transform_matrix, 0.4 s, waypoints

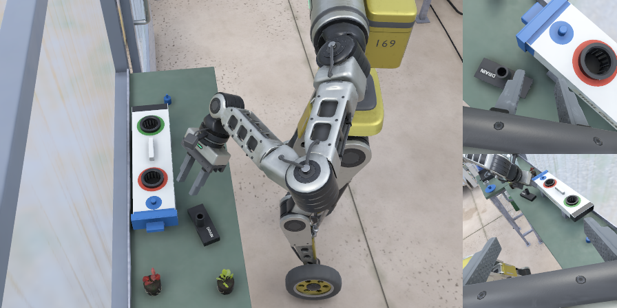R 319 -98 1195, 18 86 -48, 97 -24 -6, 110. L 376 364 962, 41 40 -82, 65 -76 -5, 40. Base. Camera 241 1088 1971, 3 -63 -78, -100 -5 0
right matrix: 0.163 0.970 0.183 0.319 0.459 -0.239 0.856 -0.098 0.873 -0.056 -0.484 1.195; gripper: 0.110
left matrix: 0.637 0.654 0.408 0.376 0.516 -0.755 0.404 0.364 0.572 -0.047 -0.819 0.962; gripper: 0.040
base: 0.000 0.000 0.000

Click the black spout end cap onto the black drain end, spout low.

left matrix: 0.392 0.830 0.396 0.322 0.578 -0.557 0.597 0.383 0.716 -0.005 -0.698 0.937
